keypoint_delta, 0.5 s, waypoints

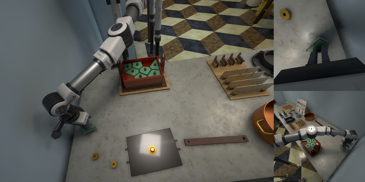R -307 568 196, 0 100 0, -99 0 16, 14. Base. Camera 623, -8 83 56, 100 9 0

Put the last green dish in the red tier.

R530325504487500501514500497 B500500500
